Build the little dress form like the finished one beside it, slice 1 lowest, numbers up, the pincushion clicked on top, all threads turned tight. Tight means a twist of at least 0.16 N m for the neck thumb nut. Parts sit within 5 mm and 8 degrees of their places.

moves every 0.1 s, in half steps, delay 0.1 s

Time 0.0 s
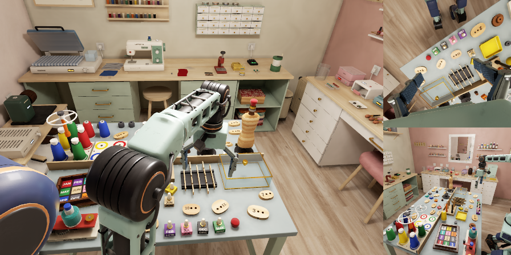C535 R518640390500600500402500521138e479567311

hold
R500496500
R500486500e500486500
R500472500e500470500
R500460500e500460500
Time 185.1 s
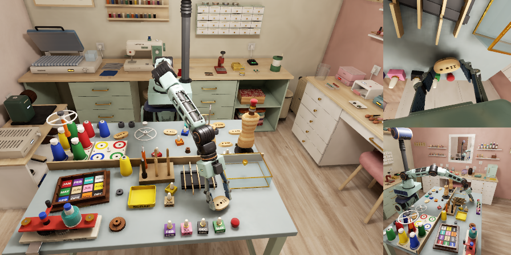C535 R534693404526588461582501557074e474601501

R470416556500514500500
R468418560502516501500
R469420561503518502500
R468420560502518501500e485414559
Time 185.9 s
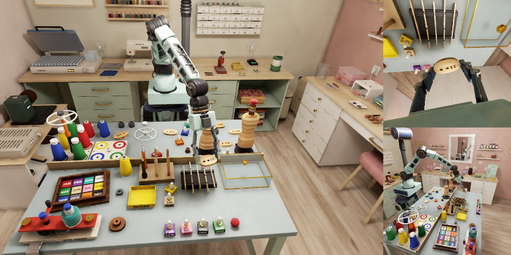C535 R520657430517588455594500535074e467558525

R469418561502516501500
R469418561502516501500
R470420559503518499500
R469418561503518499500
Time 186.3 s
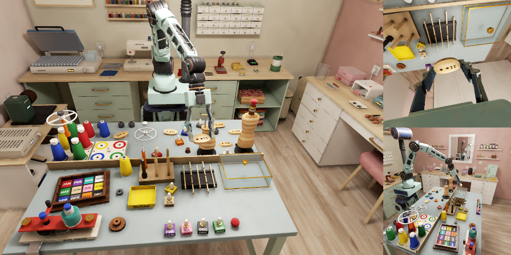C535 R514640443511588453597500523074e466544543

R470420559502516501500
R471422558502516501500
R478438547502512501500
R484456533502508501500
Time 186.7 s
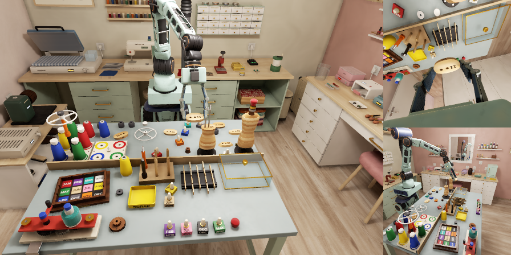C535 R507622456505588452599500511074e466536563

R493478515
hold
R501500498500500500500
hold
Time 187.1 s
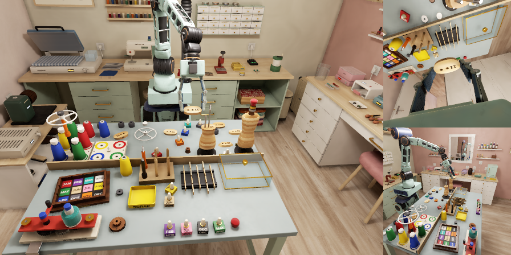C535 R505618459504588453600500508074e467534569

B499501500
B494505500
B486511500
B476519500
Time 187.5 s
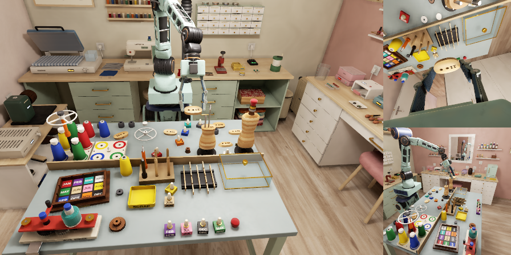C535 R506619460504588453600500508074e467534570

B468526500
B463530500
B461531500
B463530500
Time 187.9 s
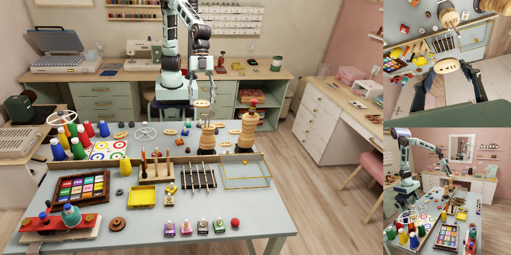C535 R517618476504588453600500508074e476534583

R498500499 B468526500
B475520500
B485513500
B493506500
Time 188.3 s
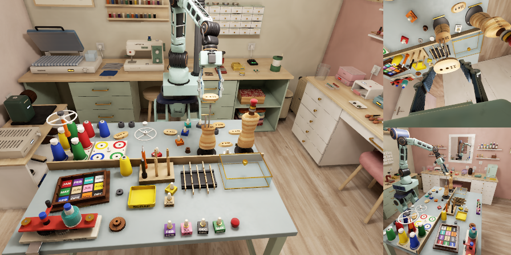C535 R526618490503588453600500508074e487534599

hold
hold
hold
hold
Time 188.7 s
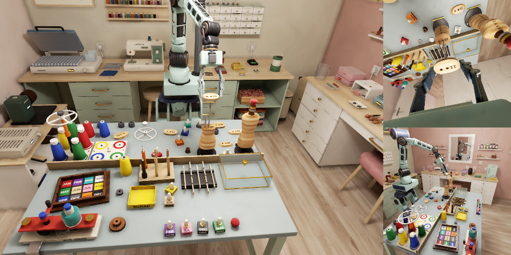C535 R526619490504588453600500508074e488534601

hold
hold
R501508498
R499516497
R499520497
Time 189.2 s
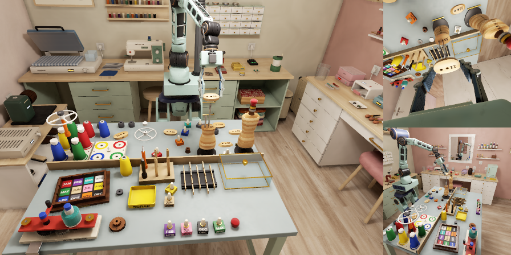C535 R527619490504588453600500508074e488534600

R501520498
hold
R500502500
hold
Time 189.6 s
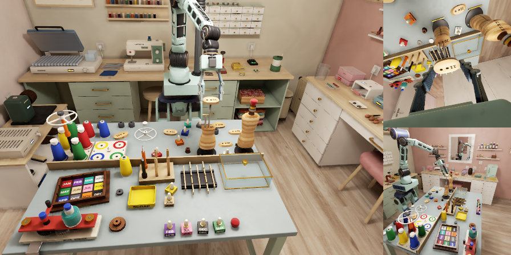C535 R527623490504588453600500508074e488535599

hold
hold
hold
R498500499
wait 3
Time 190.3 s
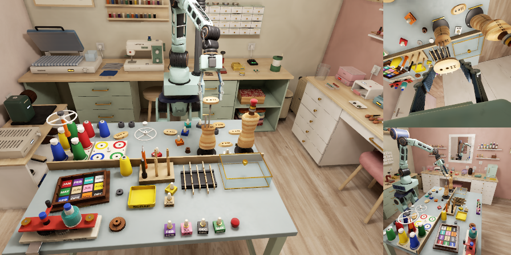C535 R527623490504588453600500508074e488535599

R500504500
R500510500
R500514500
R500516500
R500520500
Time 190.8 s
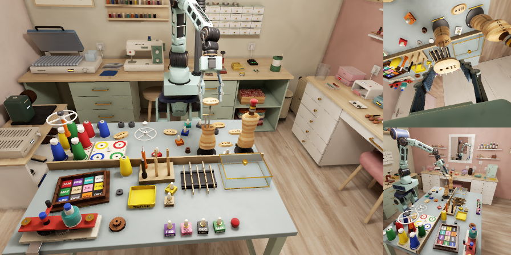C535 R527625490504588453600500508074e488535598

R500524500
R500524500
R500524500
R500518500
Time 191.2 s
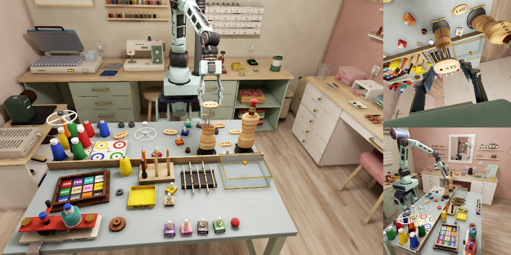C535 R527629490504588453600500508074e488535596

R500512500
hold
R502502501
hold
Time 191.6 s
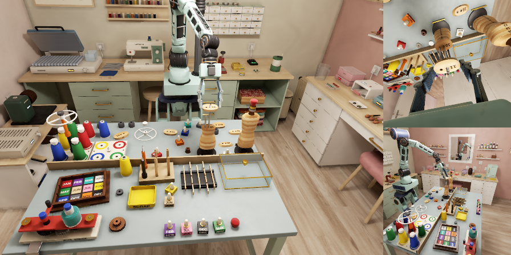C535 R527632490504588453600500508074e488535595

R502502504
hold
R502500501
R500502500
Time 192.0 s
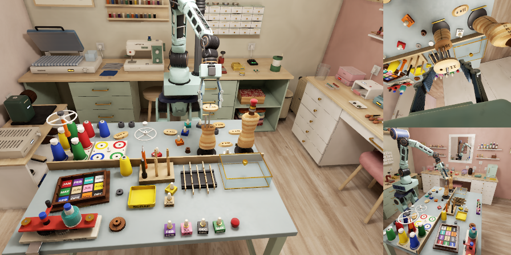C535 R527633490504588453600500508074e488535595

R500504500
hold
hold
hold
R498520499
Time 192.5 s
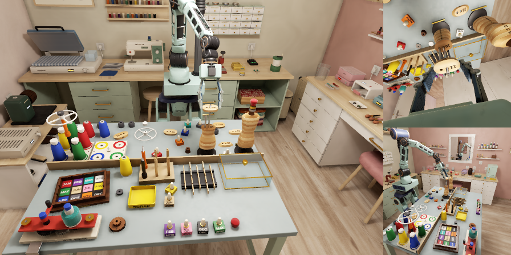C535 R527633490504588453600500508074e488536595

R498538499
R499540497
R501530498
R500540500
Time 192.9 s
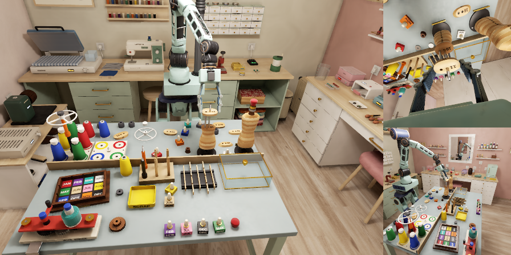C535 R527639490504588453600500508074e488536592

R498554499
R500564500
R500568500
R500550500
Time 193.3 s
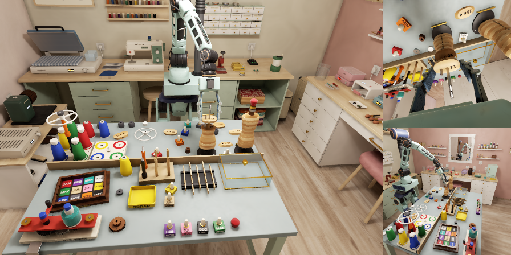C535 R527650490504588453600500508074e489538586

R500528500
R500510500
hold
hold
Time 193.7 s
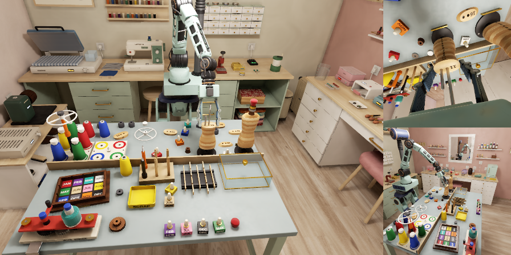C535 R527658490504588453600500508074e491540582

R500500500500500500513
hold
hold
hold
